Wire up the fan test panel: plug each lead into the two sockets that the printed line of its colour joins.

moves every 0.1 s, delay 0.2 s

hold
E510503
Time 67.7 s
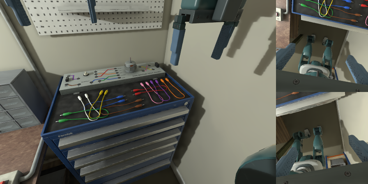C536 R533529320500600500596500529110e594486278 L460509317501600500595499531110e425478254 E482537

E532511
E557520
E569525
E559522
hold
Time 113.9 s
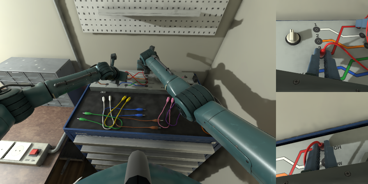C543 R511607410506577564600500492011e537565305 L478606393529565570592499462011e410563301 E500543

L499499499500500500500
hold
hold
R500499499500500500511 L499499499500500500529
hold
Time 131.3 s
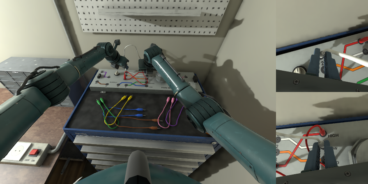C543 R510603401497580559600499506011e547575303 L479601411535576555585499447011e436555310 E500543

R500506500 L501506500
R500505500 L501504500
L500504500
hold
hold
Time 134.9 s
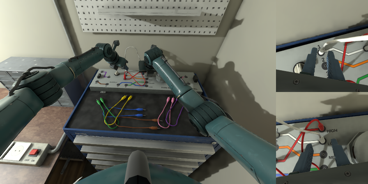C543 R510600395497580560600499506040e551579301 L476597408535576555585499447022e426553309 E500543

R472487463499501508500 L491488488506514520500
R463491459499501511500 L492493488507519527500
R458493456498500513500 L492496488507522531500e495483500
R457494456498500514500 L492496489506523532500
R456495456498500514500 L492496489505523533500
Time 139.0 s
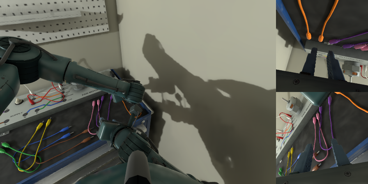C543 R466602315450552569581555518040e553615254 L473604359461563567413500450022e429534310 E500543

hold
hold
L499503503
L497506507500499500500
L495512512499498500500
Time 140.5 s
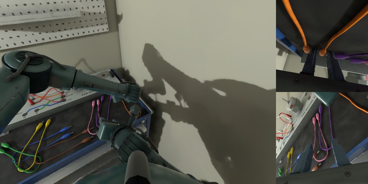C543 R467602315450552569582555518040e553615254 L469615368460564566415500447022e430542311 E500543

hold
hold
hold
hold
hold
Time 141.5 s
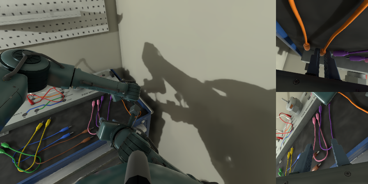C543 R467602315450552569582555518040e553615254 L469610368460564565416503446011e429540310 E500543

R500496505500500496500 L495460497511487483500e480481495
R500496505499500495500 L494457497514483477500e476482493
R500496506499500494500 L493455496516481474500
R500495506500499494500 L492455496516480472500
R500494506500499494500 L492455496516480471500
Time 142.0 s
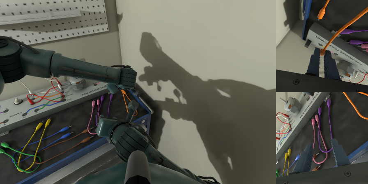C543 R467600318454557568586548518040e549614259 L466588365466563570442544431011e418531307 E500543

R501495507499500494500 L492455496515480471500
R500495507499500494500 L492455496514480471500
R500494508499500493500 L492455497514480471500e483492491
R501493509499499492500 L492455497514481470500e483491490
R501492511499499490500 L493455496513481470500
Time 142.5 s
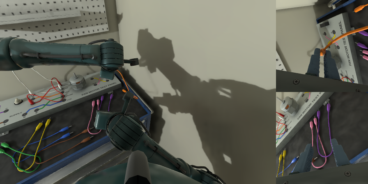C543 R467597321460562567590539518040e544611265 L463567363472561574495576436010e406528302 E500543

R501491512499499488500 L492456495512481469500
R500489513499499488500 L492455495512482469500
R500489514498499488500 L491455496512482469500
R501489514498499488500 L492455496512482468500
R501489513498499488500 L492456496511483468500e492493493
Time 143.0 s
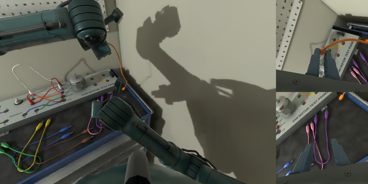C543 R467592327472571565596520519040e537603276 L459543361479557579557573463010e399526298 E500543

R501490512498498488500 L493457496510484469500
R501491511498498489500 L493460496509486472500
R501493509499499492500 L495470497507489478500
R501495507499500495500 L496480498504493486500
L499491499502496493500
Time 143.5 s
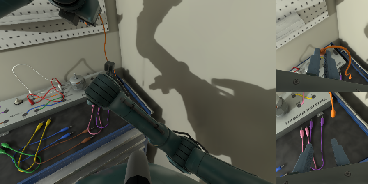C543 R468587333485577562598501522040e531595284 L455522359486552584593536493010e396523295 E500543

L500497500
hold
hold
hold
hold
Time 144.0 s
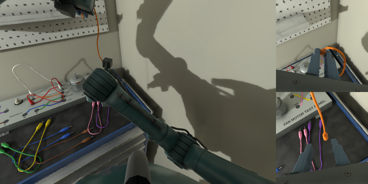C543 R468587334487578561598500522040e530594285 L454519359486552584595531497010e396523295 E500543

hold
hold
hold
hold
hold
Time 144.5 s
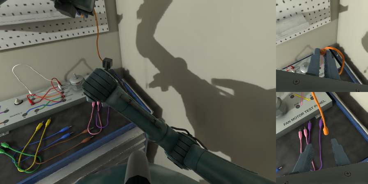C543 R468587334487578562598500522040e530594285 L454519359486552584595531497010e396523295 E500543

hold
hold
hold
hold
hold
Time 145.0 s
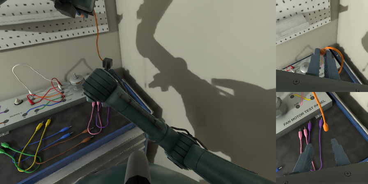C543 R468587334487578561598500522040e530594285 L454519359486552584595531497010e396523295 E500543

hold
hold
hold
hold
hold
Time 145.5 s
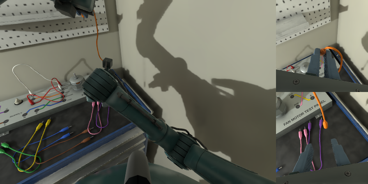C543 R468587334487578562598500522040e530594285 L454519359486552584595531497010e396523295 E500543

hold
hold
hold
hold
hold
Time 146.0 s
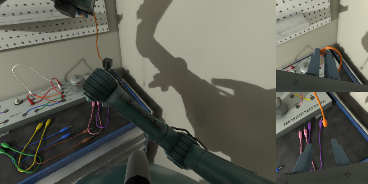C543 R468587334487578562598500522040e530594285 L454519359486552584595531497010e396523295 E500543

hold
hold
hold
hold
hold
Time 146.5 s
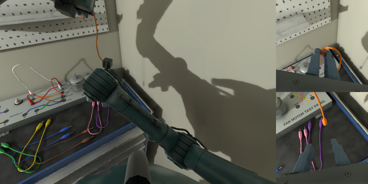C543 R468587334487578562598500522040e530594285 L454519359486552584595531497010e396523295 E500543

hold
hold
hold
hold
hold
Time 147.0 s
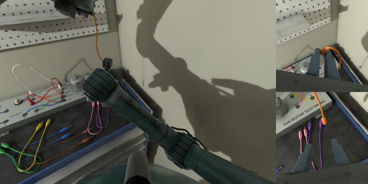C543 R468587334487578562598500522040e530594285 L454519359486552584595531497010e396523295 E500543

hold
hold
hold
hold
hold
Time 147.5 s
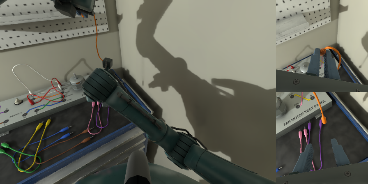C543 R468587334487578562598500522040e530594285 L454519359486552584595531497010e396523295 E500543

hold
hold
R500501505500501500500
R500503512500502500500
R500506521501504500500
R500508527501505500500
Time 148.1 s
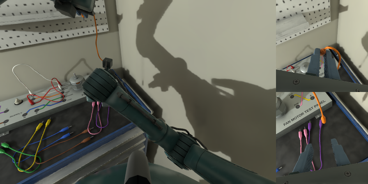C543 R468587336487578562598500520040e530593285 L454519359486552584595531497010e396523295 E500543

R499509527501505500500e501493507
R499509523e504491510
R499510519500501500500e508492511
R499510515e506494508
R498509513
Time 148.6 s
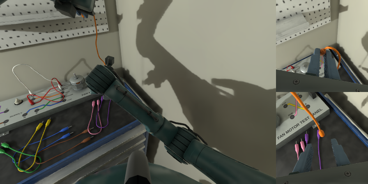C543 R467592349492577563599499514040e531589289 L454520359486552584595531497010e396523295 E500543

R498508511
R499506508
R499504505
hold
R500500501
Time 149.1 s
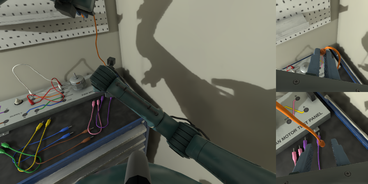C543 R467596354492577563599499514040e532588290 L454520359486552584595531497010e396523295 E500543

R500499501500500500460
hold
R500500500
hold
hold
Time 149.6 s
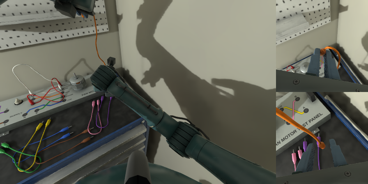C543 R467596355492577563599499514019e532588291 L454520359486552584595531497010e396523295 E500543

hold
hold
hold
B499502504
B496508517
B493515534
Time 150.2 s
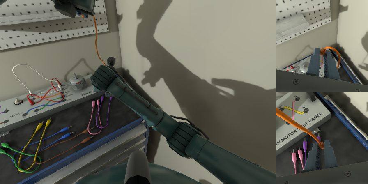C543 R466596354491577563599500514011e532588290 L454520359486552584595531497010e396523296 E500543

B489522550
B486528562
B484531568
B485530568
B486527562
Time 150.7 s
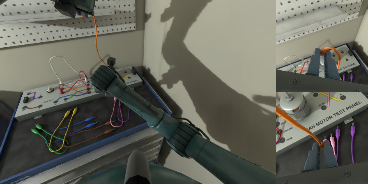C543 R467596354492577563599499514011e535588290 L454520359486552584595531497010e400523298 E500543

R501500500 B489522551
B492516536
B496508519
hold
hold
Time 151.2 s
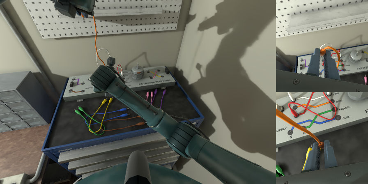C543 R467596354492577563599499514011e532588291 L455520359486552584595531497010e397523296 E500543

hold
hold
hold
hold
hold
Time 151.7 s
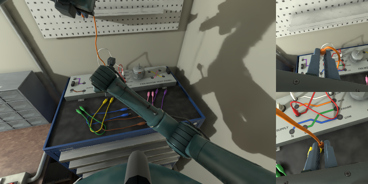C543 R467596354492577563599499514011e532588291 L454520359486552584595531497010e396523295 E500543

R502498504500499500500 L498508504498502500500
R504495509500498500500 L494517508495505499500
R508491518500496499500 L489531515490509498500
R511488524500495499500 L486541520487513497500
R512486527500494499500 L484548523486515495500
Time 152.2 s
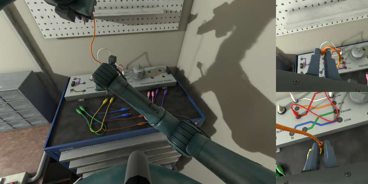C543 R468594358490577563599499517011e533587292 L452526362492558581595529488010e393527294 E500543

R513486528501494499500 L483551523486516495500
R513486529501493499500 L484551523488518495500
R513489529500493499500 L485550524489519495500
R511492527500494500500 L486551524491520496500e497520497
R510496526500494500500 L487551525492521496500e503518502
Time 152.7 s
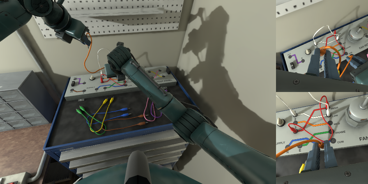C543 R475587373484578561596497529011e537579299 L444552374521575563588514454010e386541289 E500543

R510499526500493501500 L488550525494521496500
R509501526499493501500 L490549525496522496500
R506504525499494501500 L494548524498520496500
R501508523500495501500 L498546523499517496500
R495516519500497501500 L505542518500511498500
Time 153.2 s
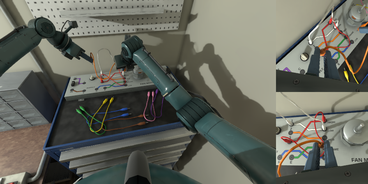C543 R479588388475578557591499541011e539572303 L438581389549577541563501422010e392551294 E500543

R491522516 L511536514500506499500
R491524510 L511530509500503500500
R494523505 L508525505
R497518502 L503518502
R499511501 L501510501
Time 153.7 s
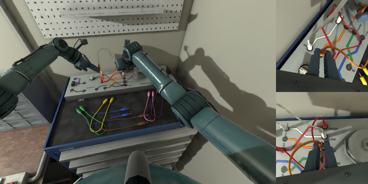C543 R476599394474578557591500542011e534569303 L442598394554576536556500417010e404558300 E500543

R500504500 L500504500
hold
R500500500
hold
hold
hold
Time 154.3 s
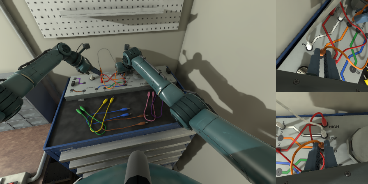C543 R476601394474578557591500542011e534570302 L443600394554576536556500417010e405559300 E500543

hold
R500501500 L500501500
R500502500 L500503500
R501504499 L501505499
R501505499 L501506499
R501507500 L501506500
R500507500 L500506500
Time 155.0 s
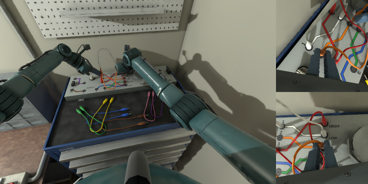C543 R476603394474578557591500542011e534571302 L443602394554576536556500417010e405560300 E500543

R499506500 L500506500
R500504500 L499505500
R500503500 L500504500
hold
hold
